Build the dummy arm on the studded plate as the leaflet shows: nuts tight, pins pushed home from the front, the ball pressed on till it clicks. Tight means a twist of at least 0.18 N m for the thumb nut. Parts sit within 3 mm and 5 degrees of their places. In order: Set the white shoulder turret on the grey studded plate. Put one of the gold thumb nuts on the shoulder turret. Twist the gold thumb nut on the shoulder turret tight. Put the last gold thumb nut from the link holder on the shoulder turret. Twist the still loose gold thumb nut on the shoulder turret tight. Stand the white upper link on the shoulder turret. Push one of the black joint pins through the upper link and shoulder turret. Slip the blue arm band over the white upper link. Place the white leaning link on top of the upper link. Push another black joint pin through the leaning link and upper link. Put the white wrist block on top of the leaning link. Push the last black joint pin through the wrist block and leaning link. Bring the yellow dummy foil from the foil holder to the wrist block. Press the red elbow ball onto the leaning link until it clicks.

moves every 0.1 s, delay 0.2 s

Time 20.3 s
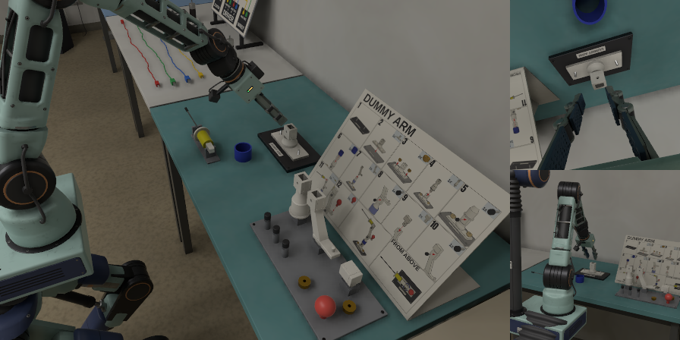C540 R514643482557578526460499592040e417540416

R495473455499503508500
R497478451499503509500
R498484449499503509500
R500489447498504509500
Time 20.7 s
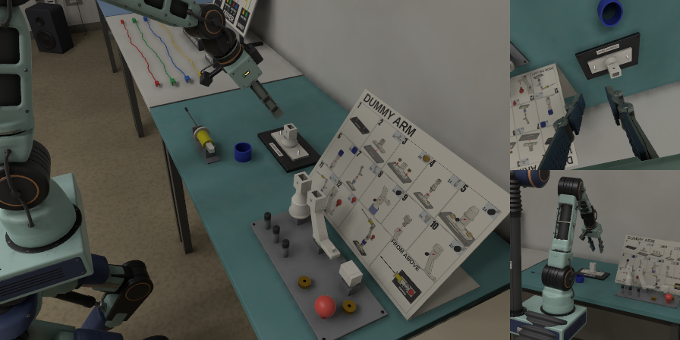C540 R511628464551583523464497593040e408535403

R501493445498504510500
R502497446498504510500
R504501446497505510500
R505504445497505510500
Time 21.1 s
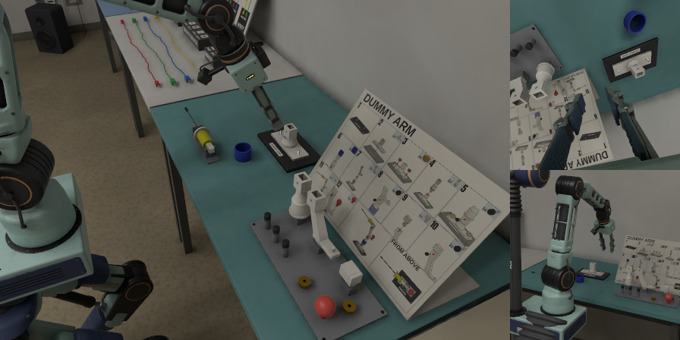C540 R510623442540590519469494595040e404534398

R505508446497505509500
R505511446497505509500
R506514448497505509500
R508518448497504509500e526508488
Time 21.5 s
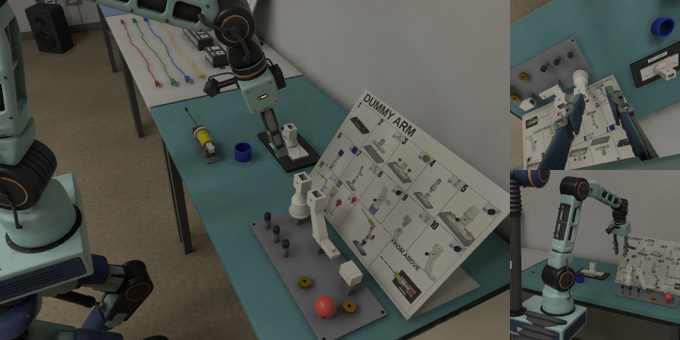C540 R512624418528595513476493597040e409535396

R508521451497504508500
R509525453496505508500
R510529457496504508500
R511533460497504507500
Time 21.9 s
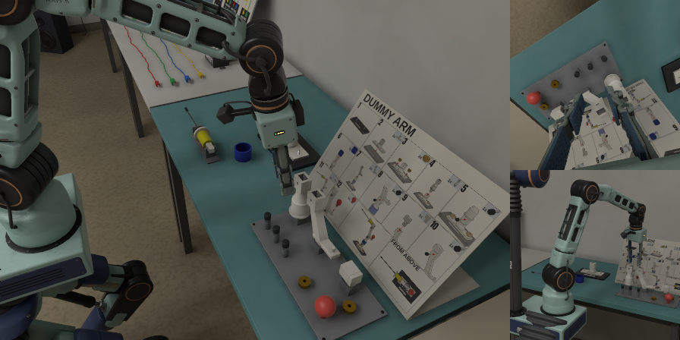C540 R515631396516598508484494598040e419538391

R511537465497504505500
R512540471497503504500
R513543478498502504500
R512541484498502503500
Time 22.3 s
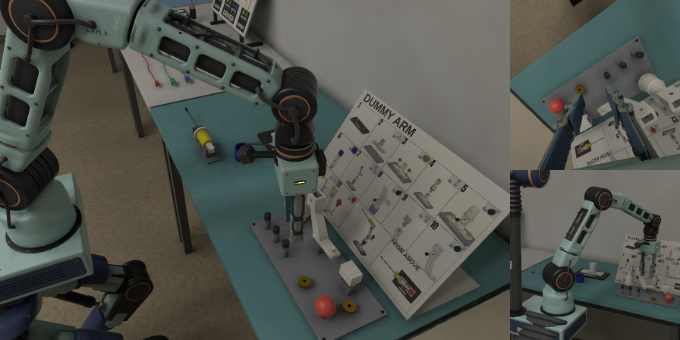C540 R520645379505600503490497599040e434545386

R509533490
R506520495499501500500
R503509497
hold
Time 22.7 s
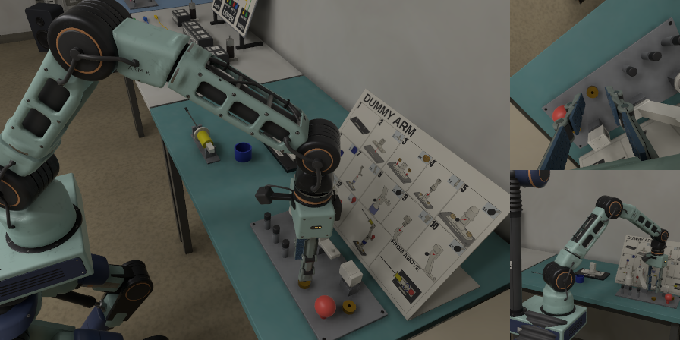C540 R525663371500600501493499600040e446554383

hold
hold
R500505500
R500512499
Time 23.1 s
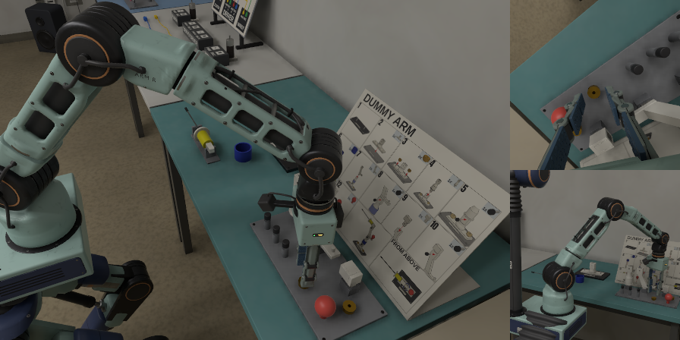C540 R526665371500600500493500600040e448556383

R501517499
R501518498
R500514499
R499508500
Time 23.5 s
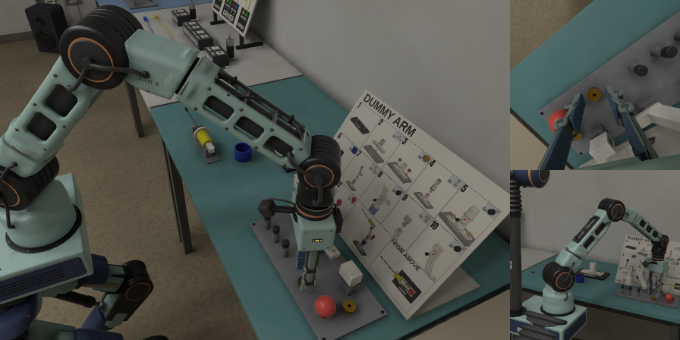C540 R526669370500600500493500600040e449557383

R500503500
R500501500
R500500500500500500475
R500500500
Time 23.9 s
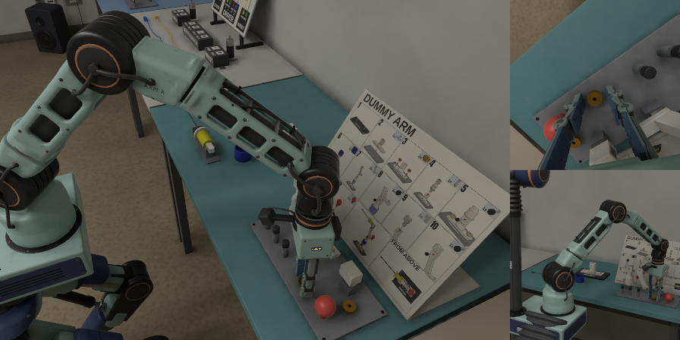C540 R526673370500600500493500600040e451559383

hold
hold
hold
hold
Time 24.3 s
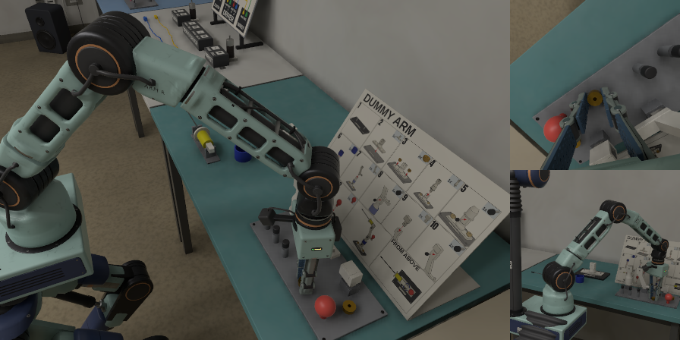C540 R526673370500600500493500600024e451559382

R500500500500500500491
hold
hold
hold
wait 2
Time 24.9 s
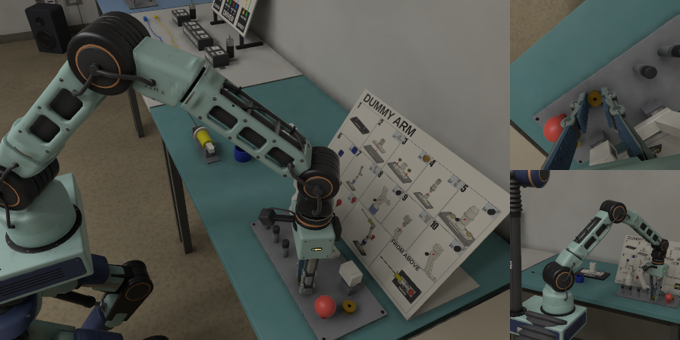C540 R526673370500600500493500600023e451559383

hold
R500495500
R499490500500499500500
R493481500500497500500
R485474501500495500500
R475468504500490500500
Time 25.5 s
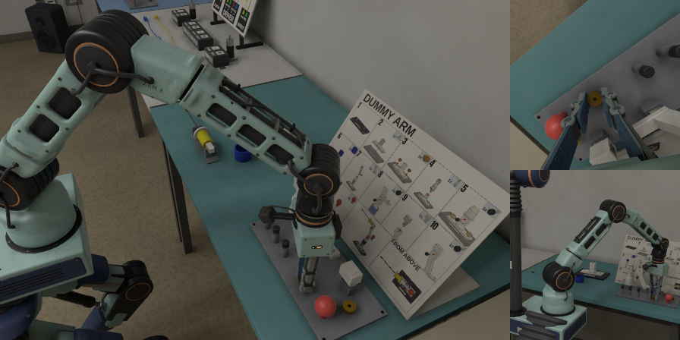C540 R526671370500600500493500600023e450558383

R468468507500484501500
R466470515500477501500
R467472523500472501500
R470475530500468501500
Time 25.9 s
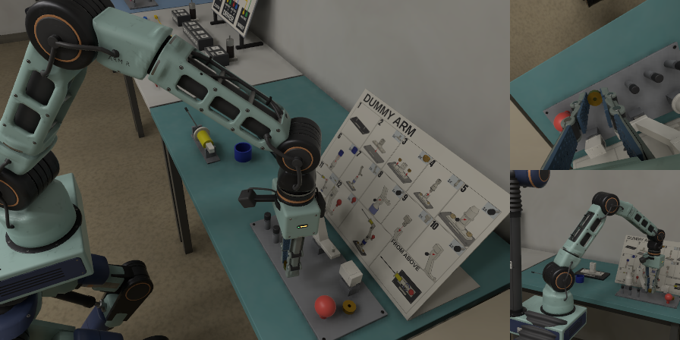C540 R516659372501600500478500598023e438548384

R475479534500466501500
R480484538500464501500
R483487541500463501500
R486490543500464501500
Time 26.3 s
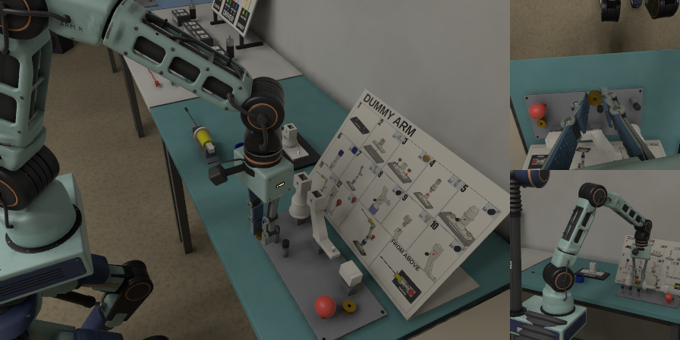C540 R503648383501600500437501578023e423540387

R489491545500464501500
R491493545500464500500
R493495545501464500500
R495496546501464500500
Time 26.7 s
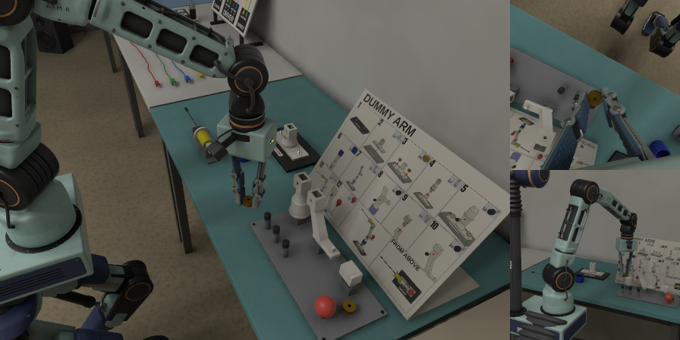C540 R497643402500600500406500533023e417537391

R497498547500464501500
R499499548500464501500
R501501549501464500500
R502502549501464500500e520508504
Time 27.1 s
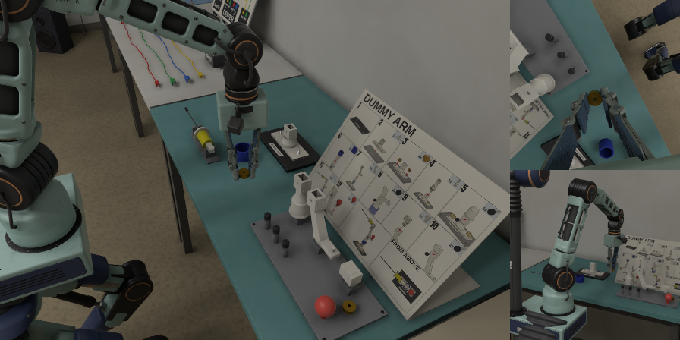C540 R494641422500600500402500479023e418538395

R503503549501464500500
R506505551501464500500
R507507552501465499500
R509509551500466499500
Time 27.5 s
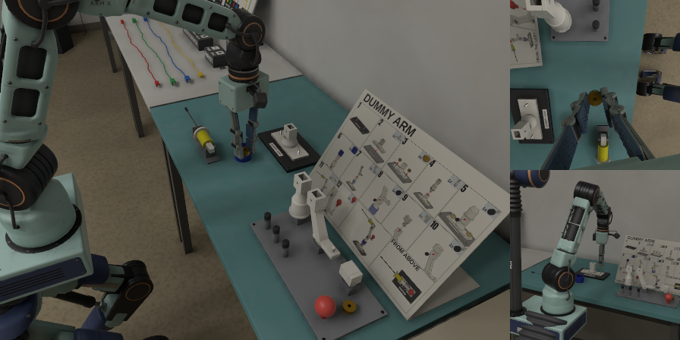C540 R495642443499600500428499431023e427541398

R511510551500466499500
R514512549501468500500
R516514548501470500500
R519516545501473499500
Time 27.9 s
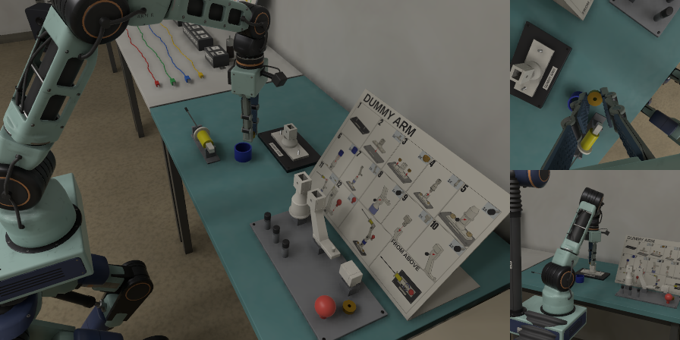C540 R498646465500600499472499404023e440550405

R521518544501474499500
R523520541501478499500
R526522539501481499500
R528523534501485499500
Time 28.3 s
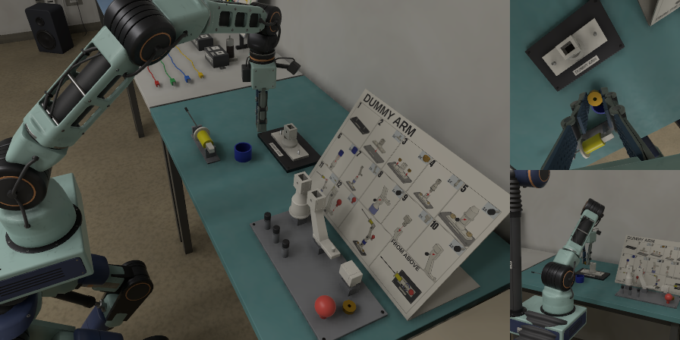C540 R506652485499600499515499401023e454565418

R527523529501487499500
R521518521500491499500
R514511513500495499500
R508504506
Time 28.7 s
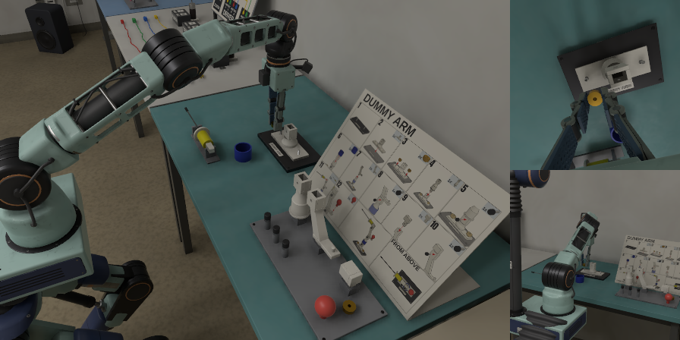C540 R517662501499600500539500408023e461586434

hold
hold
hold
R500502500
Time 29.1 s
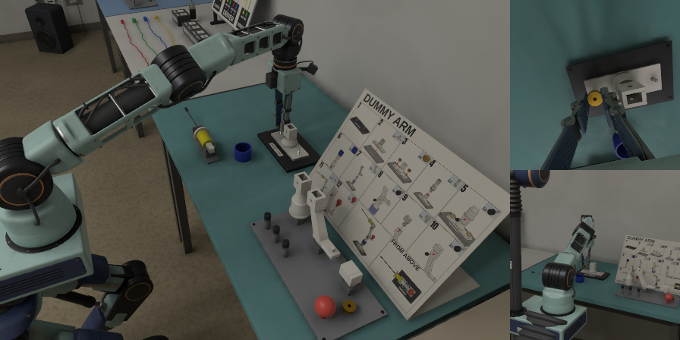C540 R521665504500600500543500410023e460595441

R500504500
R500506500
R500506499
R500507499
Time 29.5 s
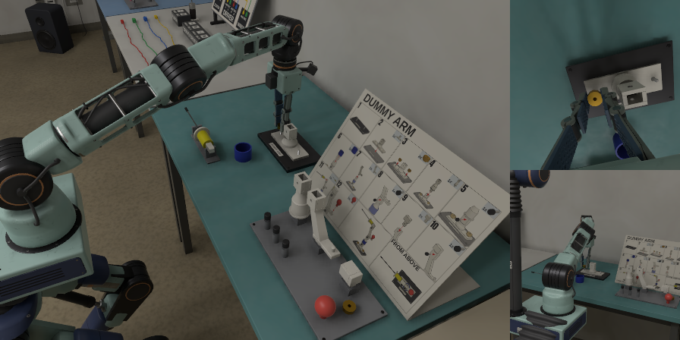C540 R521666504500600500543500410023e461595441

R500507500
R500505500
hold
hold
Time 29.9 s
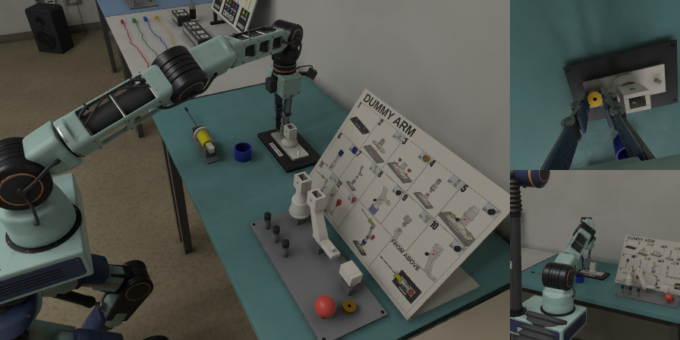C540 R521669504500600500543500410023e461595440

R500500500500523500500
R500500500500546500500
R500500500500555499500
R500500500500556499500
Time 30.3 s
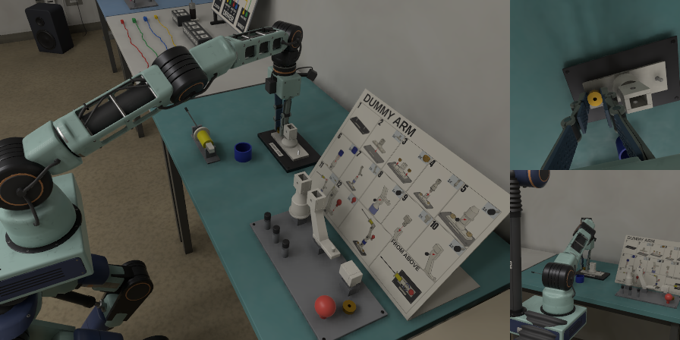C540 R521670504500600500531500405023e461595440

R500500500500555500500
R500500500500555500500
R500500500500555500500
R500500500500555500500
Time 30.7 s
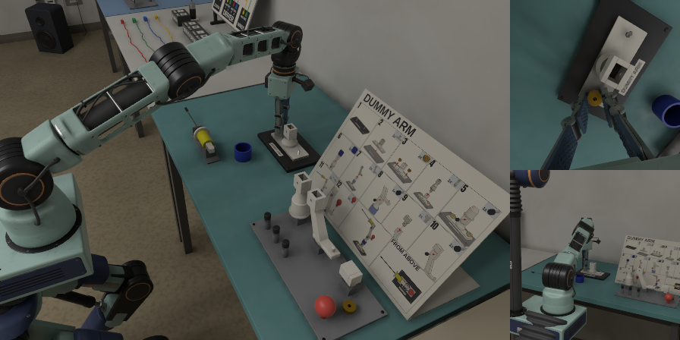C540 R521670504500600500451500413023e460594441

R500500500500555500500
R500500500500556500500
R500500500500555500500
R500500500500555500500
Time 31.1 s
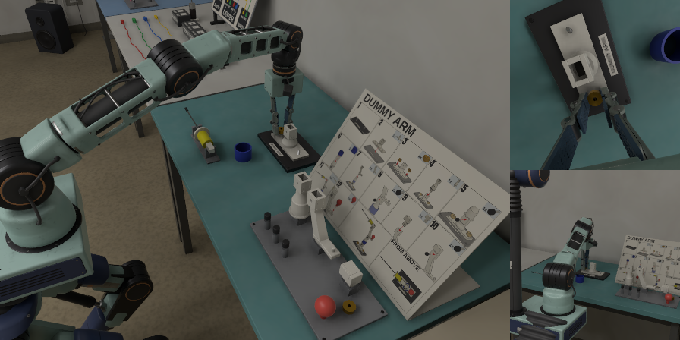C540 R521670504500600500403500477023e458593443

R500500500500555500500
R500500500500555500500
R500500500500555500500e499499501
R500500500500556500500
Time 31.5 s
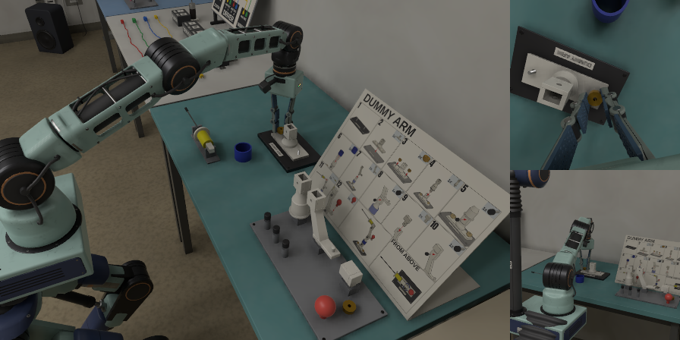C540 R521670504500600500418500557023e457592444

R500500500500556500500
R500500500500556500500
R500500500500556500500
R500500500500556500500
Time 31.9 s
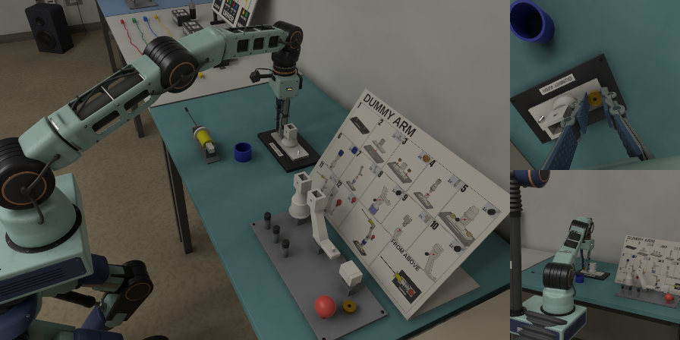C540 R521670504500600500486500599023e456592445

R500500500500555500500
R500500500500555500500
R500500500500555500500
R500500500500555500500
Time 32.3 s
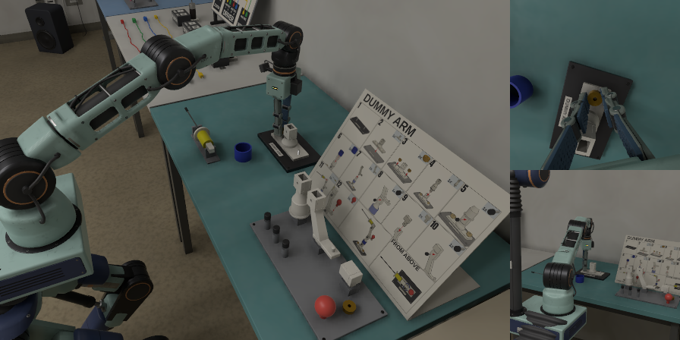C540 R521670504500600500564500577023e454591447

R500500500500555500500
R500500500500555500500
R500500500500556500500
R500500500500549500515
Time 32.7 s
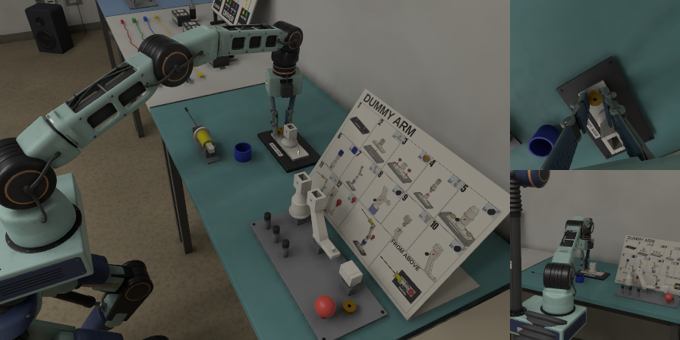C540 R521670504500600500600500506023e453591449

R500500500500510500507
R500500500500468500500
R500500500500449500500
R500500500500445500500
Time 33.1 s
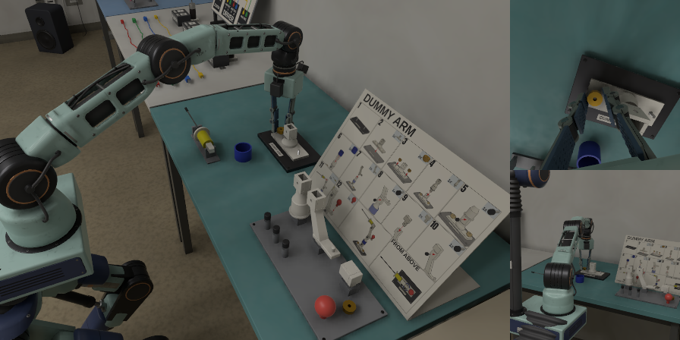C540 R521670504500600500588500452030e452591450

R500500500500444500500
R501500500500444500500
R500500500500444500500
R500500500500445500500
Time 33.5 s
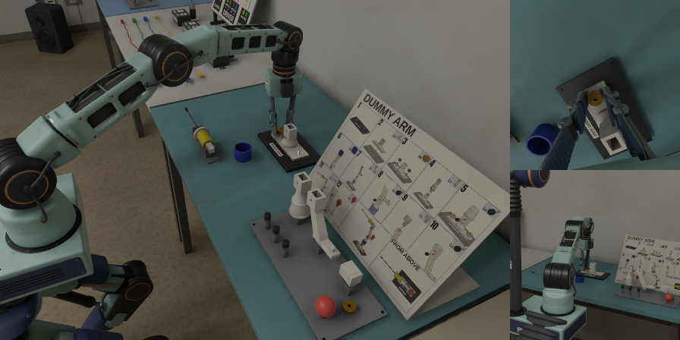C540 R521670504500600500596500529030e453591449

R500500499500446500500e505500493
R500500499500445500500
R500500500500444500500
R500500501500445500500
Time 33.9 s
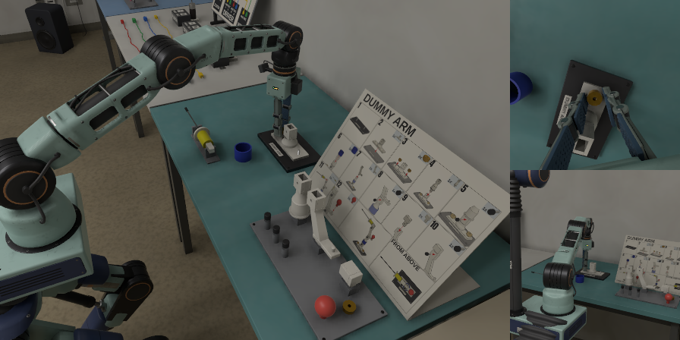C540 R521670504500600500543500590030e455591447

R500501500500444500500
R500500500500446500500
R500499500500446500500
R500500500500445500500
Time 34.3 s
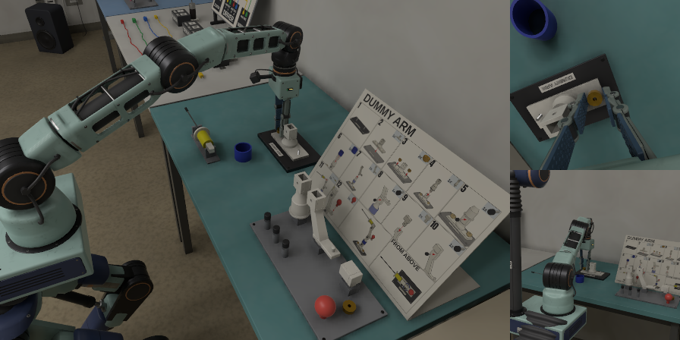C540 R521670504500600500461500592030e456592445

R500500500500444500500
R500500500500445500500
R500500500500445500500
R500500500500445500500
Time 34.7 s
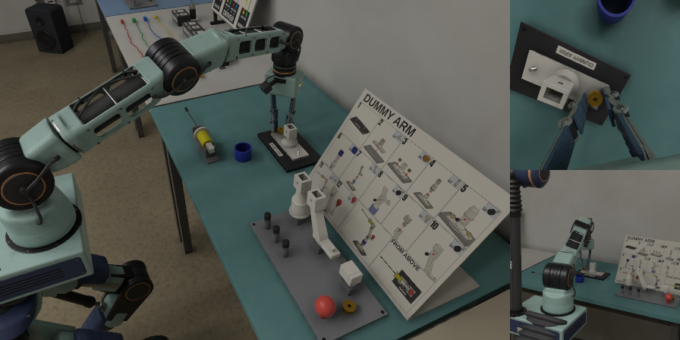C540 R521670504500600500406500534030e458592443

R500501500500446499500
R500501500500446499500
R500500500500444500500
R500500500500444500500
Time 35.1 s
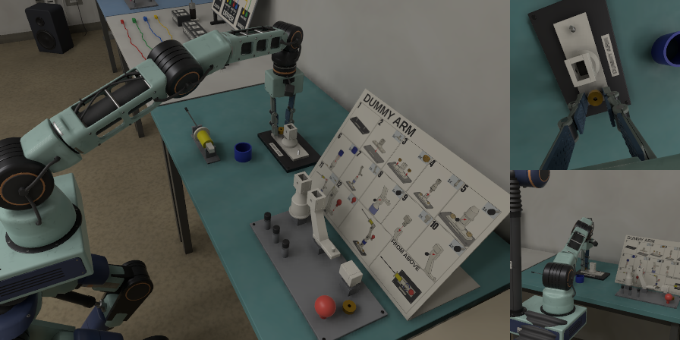C540 R521670504500600500411500454030e459593442

R500500500500444500500
R500499500499445500500
R500500500499445500500
R500500501500449500500e504504495
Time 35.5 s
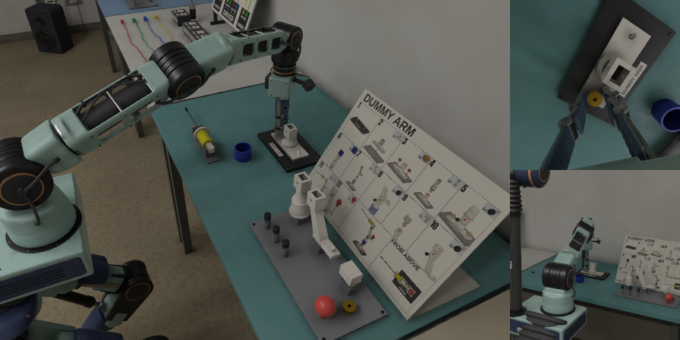C540 R521670504500600500475500403030e460593441

R500500499500468500500
R500501500500488500500
hold
hold
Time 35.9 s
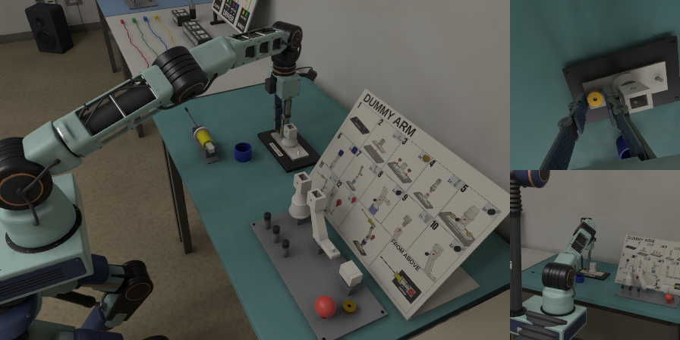C540 R521670504500600500542500409030e461595440

R500500500500524500485
R500500500500547500500
R500499500501555500500
R500500500501555500500
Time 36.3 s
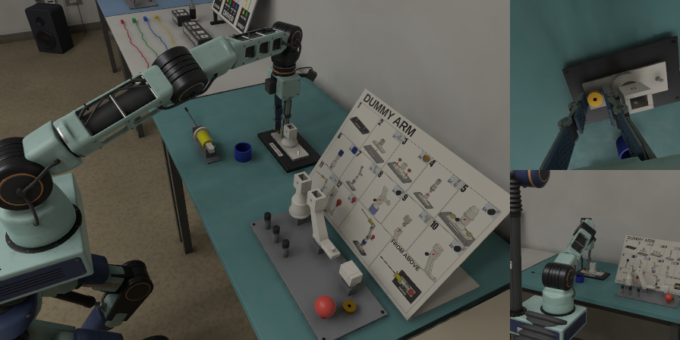C540 R521670504500600500531500405030e461595440

R500500500500555500500
R500500500500555500500
R500500500500556500500
R500500500500555500500
